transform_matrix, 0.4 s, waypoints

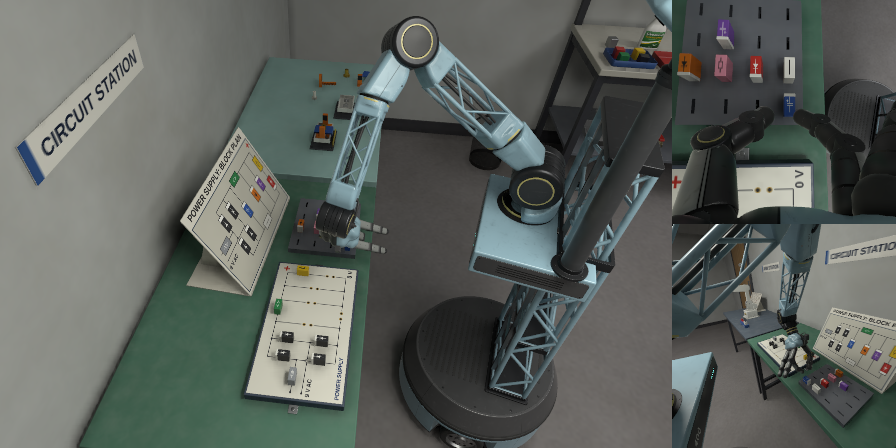R 552 163 71, 9 -57 -82, -98 -20 3, 23, tips 0 -24 176, 30 125 157, 0 22 178, -30 125 156. Camera 243 1141 1127, 23 -68 -70, -94 -35 2
matrix: 0.179 -0.980 0.088 0.552 -0.798 -0.197 -0.569 0.163 0.575 0.032 -0.817 0.071; gripper: 0.023; thumb: 0.000 -0.024 0.176; index: 0.030 0.125 0.157; middle: 0.000 0.022 0.178; ring: -0.030 0.125 0.156

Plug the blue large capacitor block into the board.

matrix: 0.178 -0.980 0.090 0.545 -0.795 -0.197 -0.573 0.144 0.579 0.031 -0.814 0.064; ring: -0.030 0.125 0.157
